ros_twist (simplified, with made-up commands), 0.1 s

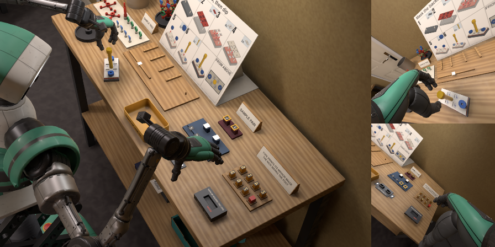R 365 -471 262, 0 0 -100, 100 0 0, 96, tips 15 -12 123, 21 106 124, 4 106 125, -13 107 122, -28 104 102. L 519 229 133, 0 1 -100, -97 -26 0, 35, tips 14 -22 124, 24 -72 126, 6 -72 125, -10 -40 66, -21 -39 59. Base. Camera -129 -1064 1292, 41 52 -75, 79 -61 1

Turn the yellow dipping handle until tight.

right_twist: {linear: {x: 0.000, y: 0.000, z: 0.000}, angular: {x: 0.00, y: 0.00, z: 0.00}}
right_gripper: {position: 0.096}
right_thumb: {thumb_x: 0.000, thumb_y: 0.000, thumb_z: 0.000}
right_index: {index_x: 0.000, index_y: 0.000, index_z: 0.000}
right_middle: {middle_x: 0.000, middle_y: 0.000, middle_z: 0.000}
right_ring: {ring_x: 0.000, ring_y: 0.000, ring_z: 0.000}
right_little: {little_x: 0.000, little_y: 0.000, little_z: 0.000}
left_twist: {linear: {x: 0.005, y: -0.005, z: -0.006}, angular: {x: 0.00, y: 0.00, z: 0.00}}
left_gripper: {position: 0.033}
left_thumb: {thumb_x: 0.004, thumb_y: -0.020, thumb_z: 0.000}
left_index: {index_x: 0.000, index_y: 0.030, index_z: -0.005}
left_middle: {middle_x: 0.000, middle_y: 0.012, middle_z: 0.001}
left_ring: {ring_x: 0.000, ring_y: 0.000, ring_z: 0.000}
left_little: {little_x: 0.000, little_y: 0.000, little_z: 0.000}
cmd_vel: {linear: {x: 0.000, y: 0.000}, angular: {z: 0.00}}
